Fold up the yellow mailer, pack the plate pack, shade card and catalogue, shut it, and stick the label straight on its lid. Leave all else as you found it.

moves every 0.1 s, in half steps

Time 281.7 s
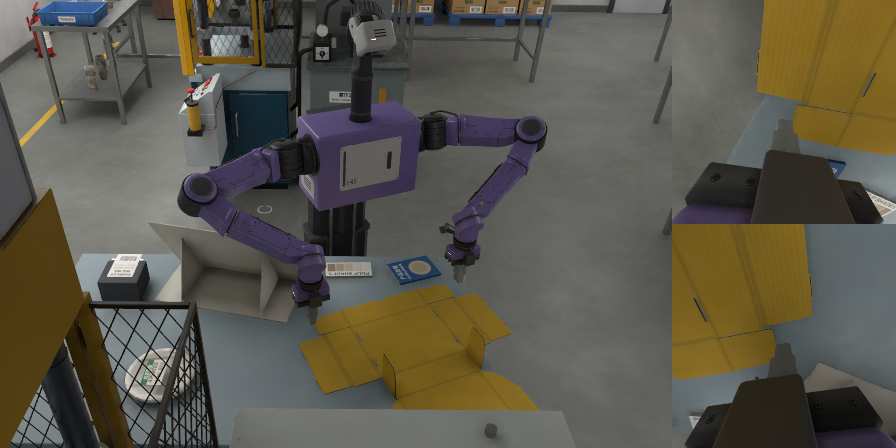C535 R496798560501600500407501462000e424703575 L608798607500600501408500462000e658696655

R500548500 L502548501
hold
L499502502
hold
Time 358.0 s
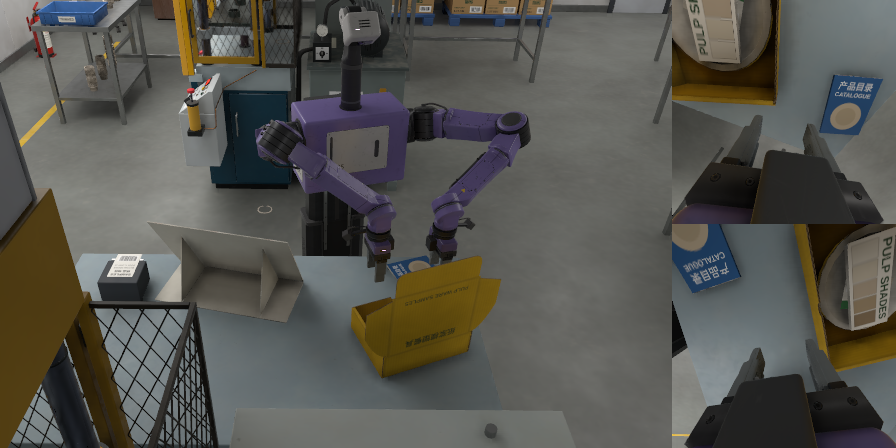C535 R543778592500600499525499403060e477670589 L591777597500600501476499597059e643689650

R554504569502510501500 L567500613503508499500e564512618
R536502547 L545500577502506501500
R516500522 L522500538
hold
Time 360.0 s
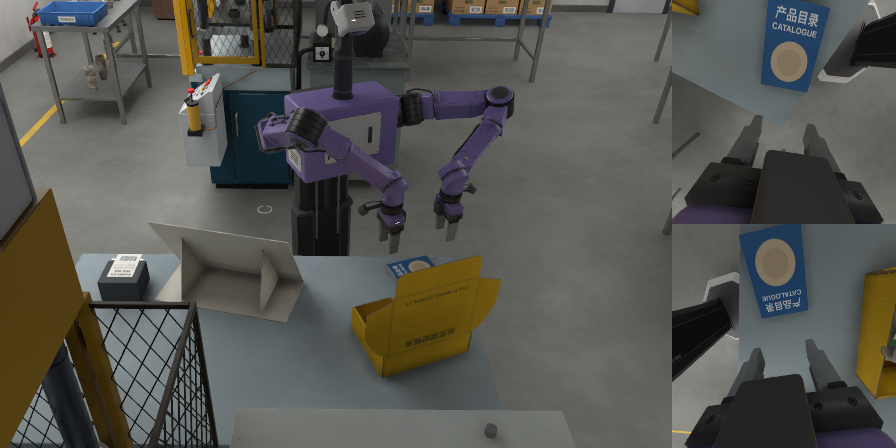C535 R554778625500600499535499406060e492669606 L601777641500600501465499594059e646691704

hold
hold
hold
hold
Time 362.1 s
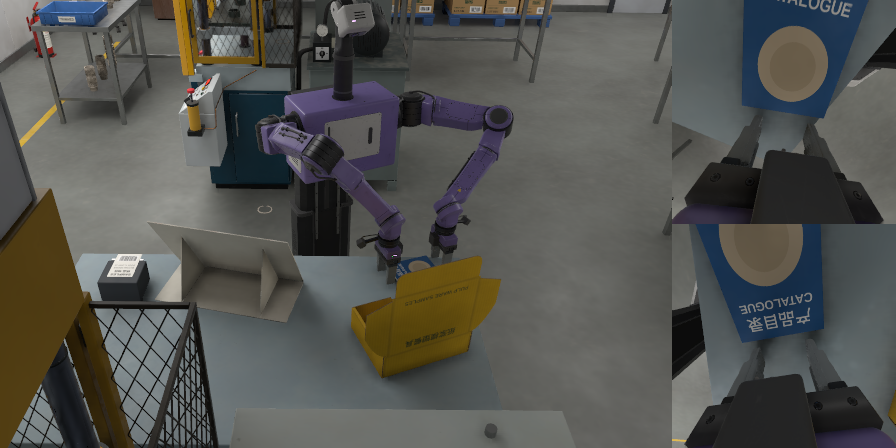C535 R554807623500600499535500406060e503687605 L601807641500600502465498594059e644703693

R509500504 L490500497
R517500506 L481500493
R520500509 L479498492
R517498506 L483498494e497504492
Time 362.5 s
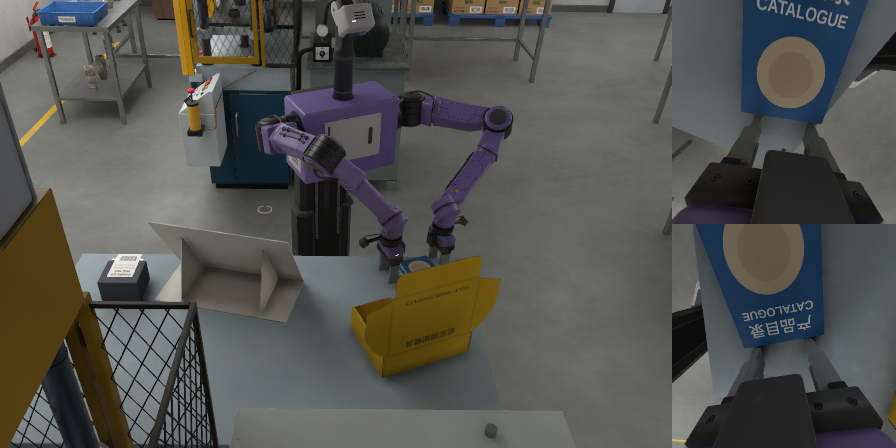C535 R556807624500600500535500406060e505688606 L598807640500600502465498594059e643703691

hold
L492500498
L492500498499502502500
hold
R505500503501500498500 L494500499
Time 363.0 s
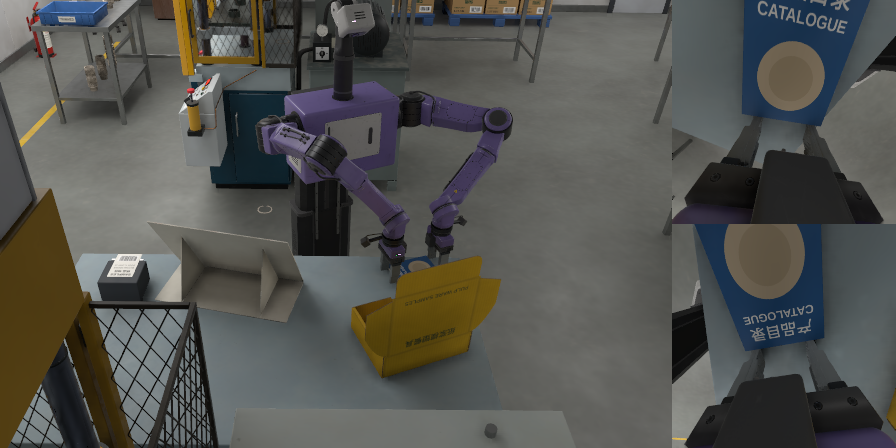C535 R557807624499600499535500406060e505688606 L598807640501600502465499594060e643703691

R505496503 L494496499
R505478503 L494478499
R505452503 L496454500
R505422503e473450496 L496424500
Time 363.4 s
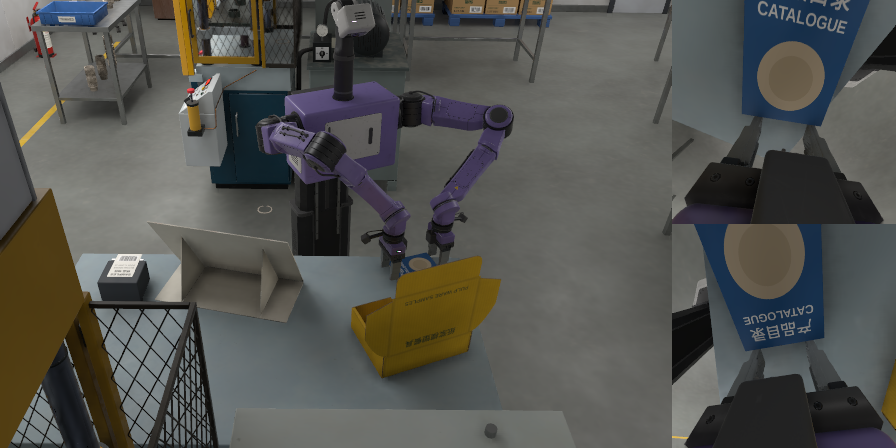C535 R557802624499600499535500406060e505686607 L598802640501600502465499594060e643701692

R505402503e462440495 L494404499e510458534
R505390503e457436497 L495392497e509456537
R502394496e453440500 L491394491e504458529
R490422464503496499500e443462488 L478422463499498502500
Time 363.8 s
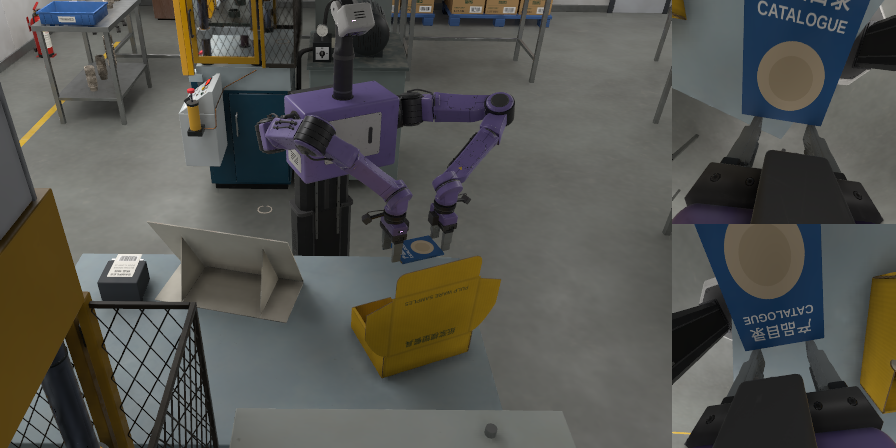C535 R556783623499600499535499406060e498674606 L598783639501600502465499594060e645693697

R475456426503494499500e433488473 L463458429499496502500
R466480395504492497500e424508464 L449482402499494502500
R460490383502492496500e424516464 L444490391499492502500
R459492383501490498500e429522468 L442492390498492504500
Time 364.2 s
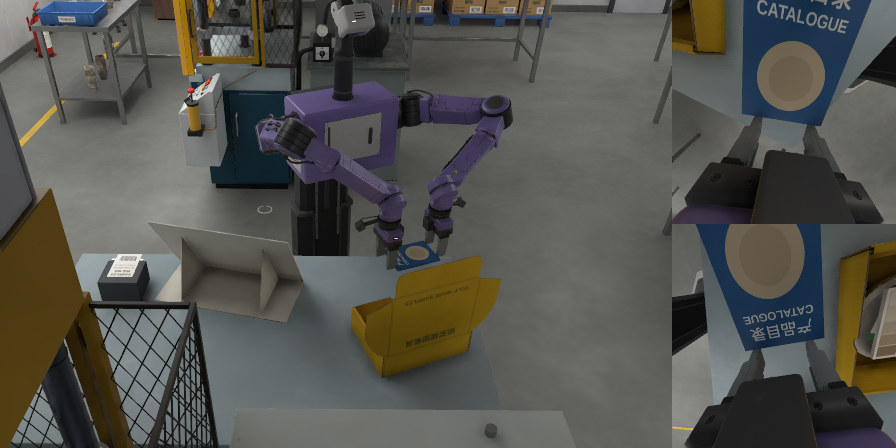C535 R550780605499600499539500408060e485674601 L590780623501600502461499592060e638690684

R461490386501490498500 L442492395498492504500
R462490389501492498500 L444490395498492504500
R464490394501492498500 L445492401496492503500
R475494426 L459494429
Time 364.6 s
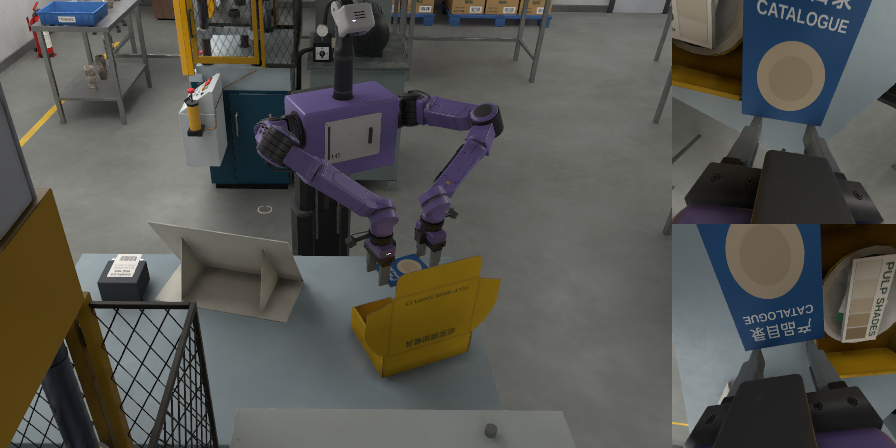C535 R542778585498600500544501410060e474678597 L581779605501600502456499590060e627691668

R490496466 L475496464
R503496495
hold
R506496505499500497500
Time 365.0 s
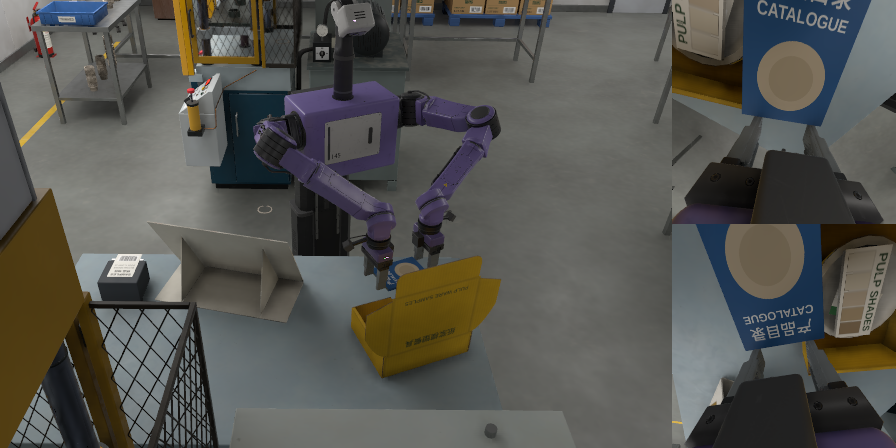C535 R541778583498600500545500410060e472678596 L580778603500600501456499590060e624691665

R505498503
hold
hold
B503500499
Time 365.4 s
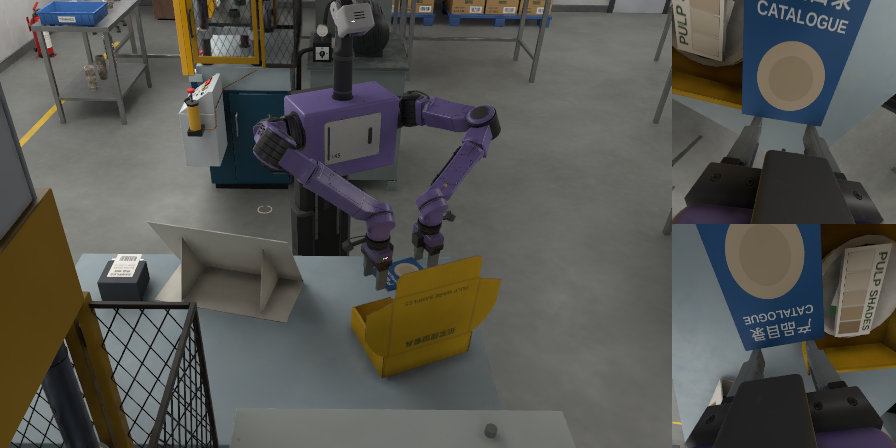C535 R541778582498600499544500410060e472678596 L580778602501600501456499590060e624691665

B514500495
B530500490
B544500488
B552500487
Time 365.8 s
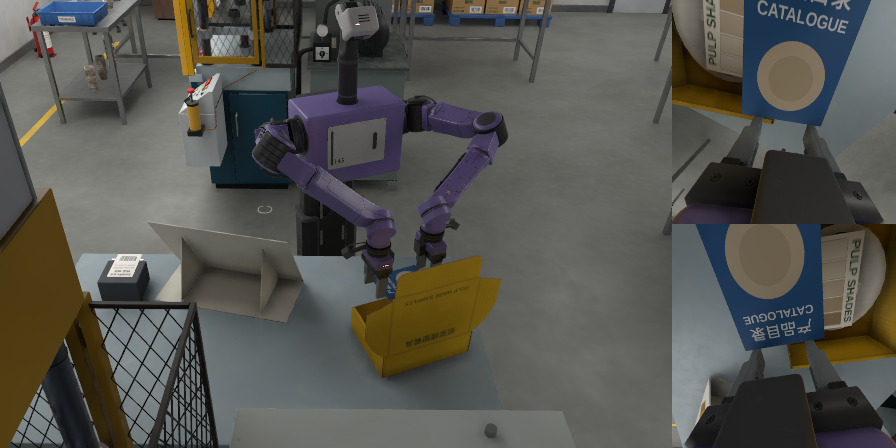C535 R541778569499600499541500409060e473678588 L581778587501600501459500591060e627691651

B555500484
B552500484
B542500486
B528500490
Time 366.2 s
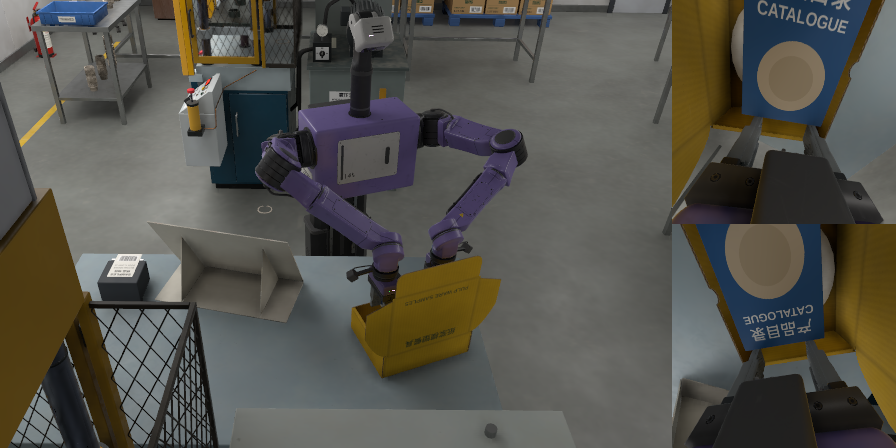C535 R543779548498600500536501407060e476678570 L584779564500600501464499593060e633691626

hold
hold
hold
hold
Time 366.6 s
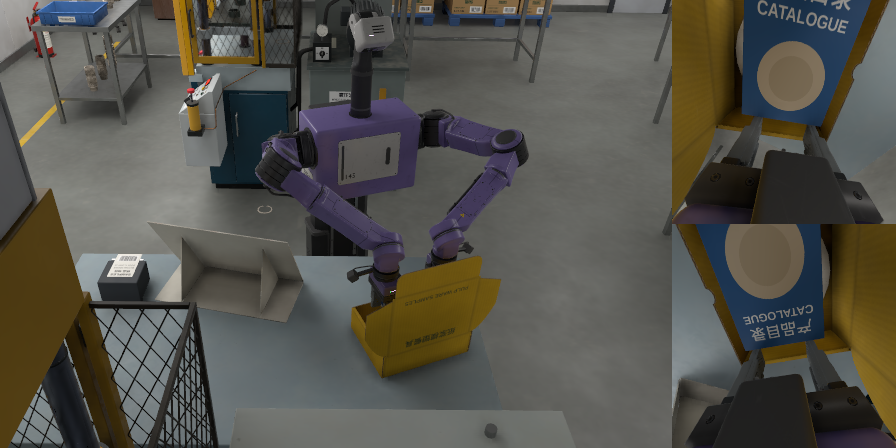C535 R544778548498600499537500407060e476678568 L584778565501600501464500593060e634691623

hold
hold
hold
hold
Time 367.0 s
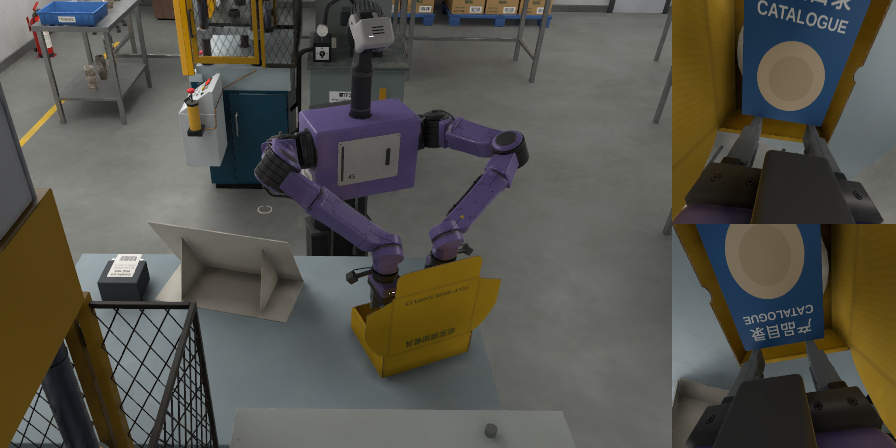C535 R543778547498600500536500407060e476678568 L584779563501600501464499593060e634691622

hold
hold
hold
hold
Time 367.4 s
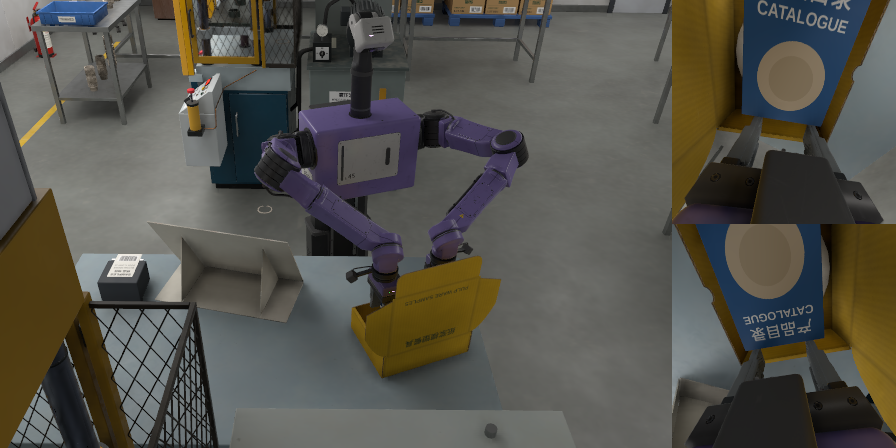C535 R543778547498600500536500407060e476678568 L584778564501600501464499593060e634691622

hold
hold
hold
hold
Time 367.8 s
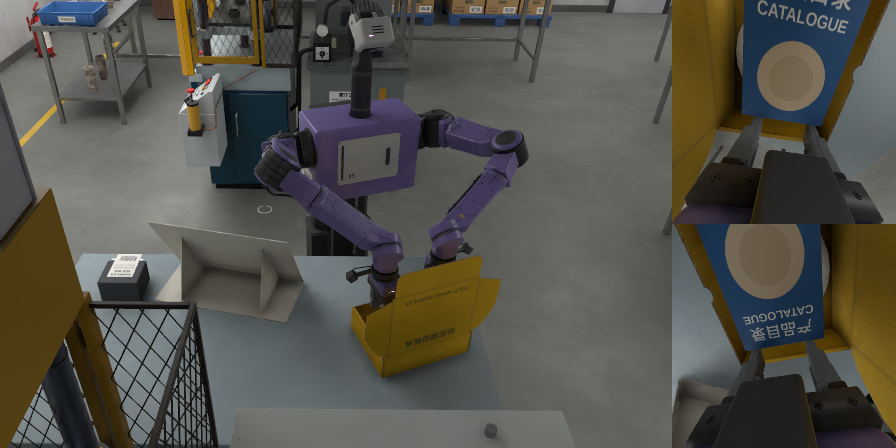C535 R543778547498600499536500407060e476678568 L584778564501600501464499593060e634691622

hold
R511512493501498498500 L499512491501500503500
R518524487 L503526486
R517538489 L502540488
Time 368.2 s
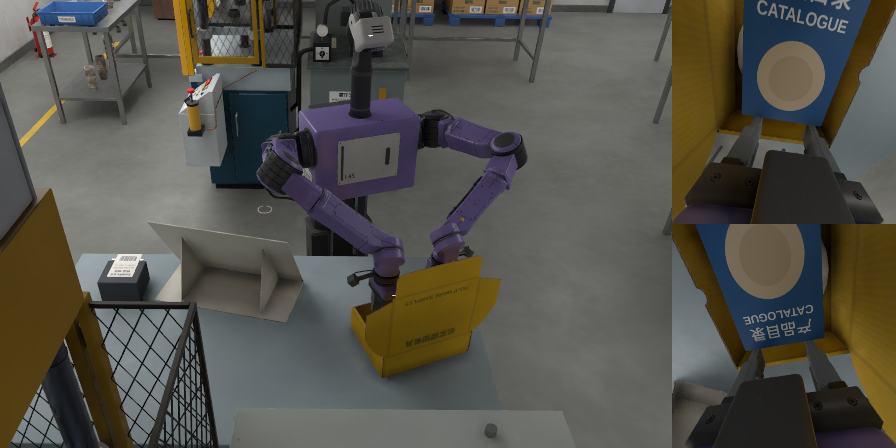C535 R544781546498600500537501407060e478680567 L585781562501600502464499593060e633692621

R512546496 L498550493
R508560501 L494562498e493536491
R506568502 L493568502e493542491
R505562504 L493560502e494538493
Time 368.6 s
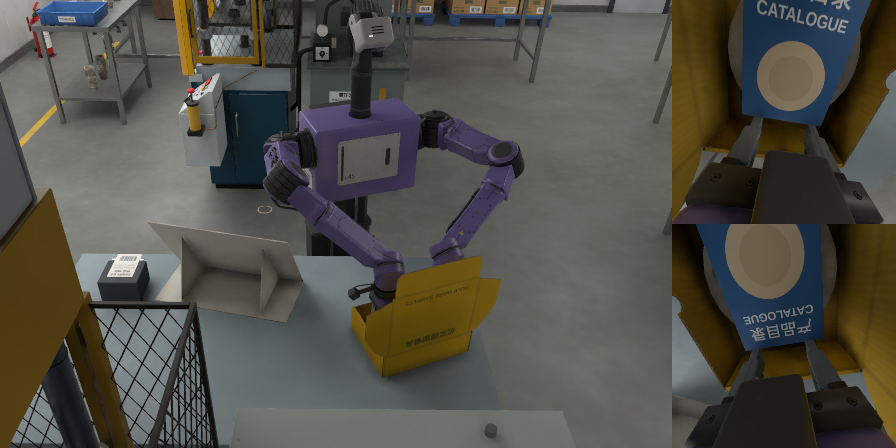C535 R545792545498600500537501407060e481686566 L585793562500600502463498593060e632698620

R506544502 L493544502e494530493
R506524502 L494524500
R504506501 L496508500
R498500499 L500502504
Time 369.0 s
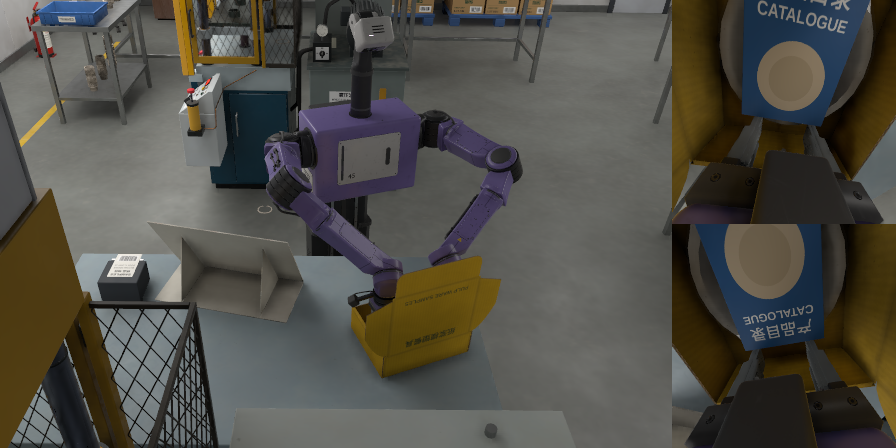C535 R545796545498600500537500407060e483689565 L585797562500600502463499593060e631702619

R491498497 L508502507
L511502506
R492500497
hold
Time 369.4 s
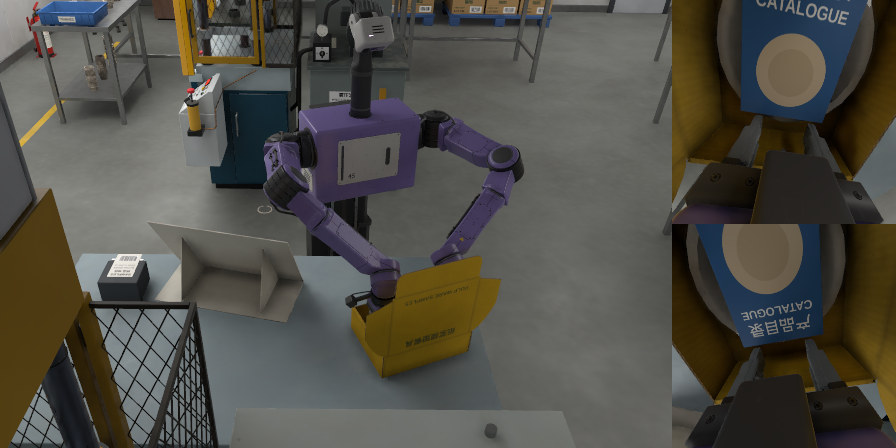C535 R543796545499600500537500407060e481689565 L587797563500600501464498593059e632702620

hold
L500500500
R500492500 L500494500
R500452500e482476504 L500460500
R499410504e469450510 L500422500
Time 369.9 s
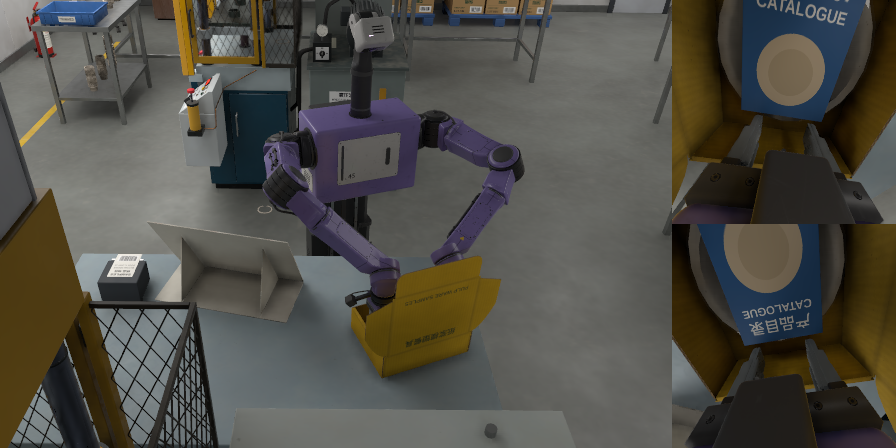C535 R543794545499600500537500407060e480688565 L587795563499600502464498593059e633700620

R493394519e462436516 L499398502499496502500
R484410543e461434520 L497404508502490505500
R472446577e461444520 L496436522508474514500
R463470593503504499500 L495470537511458521460
